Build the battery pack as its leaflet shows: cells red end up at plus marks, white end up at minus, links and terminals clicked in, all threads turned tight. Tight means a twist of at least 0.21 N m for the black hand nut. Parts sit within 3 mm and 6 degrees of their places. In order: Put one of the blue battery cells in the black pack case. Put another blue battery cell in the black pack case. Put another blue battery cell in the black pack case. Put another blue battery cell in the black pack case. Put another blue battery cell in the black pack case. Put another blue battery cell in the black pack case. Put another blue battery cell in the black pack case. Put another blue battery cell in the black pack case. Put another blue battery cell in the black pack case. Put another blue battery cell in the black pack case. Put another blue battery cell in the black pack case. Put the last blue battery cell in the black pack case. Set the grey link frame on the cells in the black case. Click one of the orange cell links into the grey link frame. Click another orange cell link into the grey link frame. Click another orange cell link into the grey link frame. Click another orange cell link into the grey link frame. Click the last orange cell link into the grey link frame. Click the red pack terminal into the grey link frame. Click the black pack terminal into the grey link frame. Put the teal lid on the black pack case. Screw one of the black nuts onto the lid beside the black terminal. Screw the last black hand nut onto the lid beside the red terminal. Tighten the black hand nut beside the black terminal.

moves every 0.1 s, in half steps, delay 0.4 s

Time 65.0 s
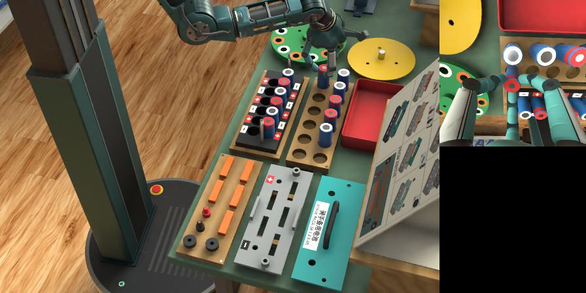C547 R549756552500600500426500433026t500477652i518510652m482510652e470697531

R464460502t500518492i482489490m520487488
R441482504i482489490m520487488
R419494507t500517492i483489490m520487488
R407496507m520487488
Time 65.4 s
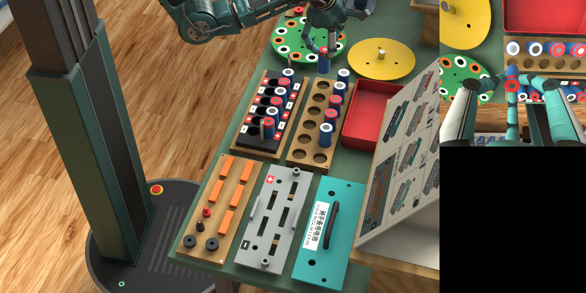C547 R548740553501600500426500433026t500477652i518510652m482510652e471697531

R406498509m520487488
R415502507i483489490m520486488
R436512505i483489490m520486488
R460522503i483489490m520486488
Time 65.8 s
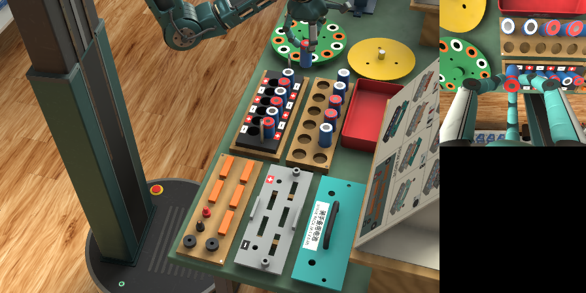C547 R534736554501600500426500433026t500477652i517510652m482510652e462700531

R481532501i483489490m520486488
R494536500i483489490m520486488
R500524500i483489490m520486488
Ri483489490m520486488
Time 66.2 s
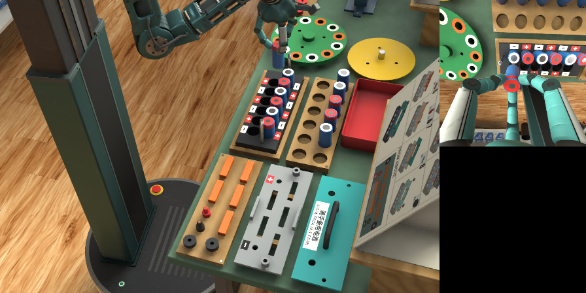C547 R517738555501600500426500433026t500478652i517510652m482510652e446703528

Ri483489490m520486488
Ri483489490m520486488
R498500499i483489490m519486488
R498508499502500501500i483489490m519486488
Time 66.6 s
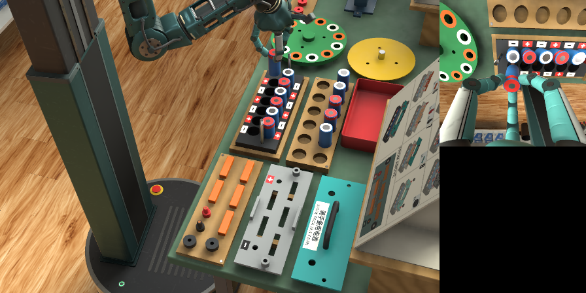C547 R516744555500600500426500433026t500478652i517510652m482510652e441703527

R499518498504500499500i483489490m519485488
R499526498i483489490m519485488
R501528498i483489490m519485488
R500522500i483489490m519485488
R500516500i483489490m519485488
R500514500i483489490m519485488
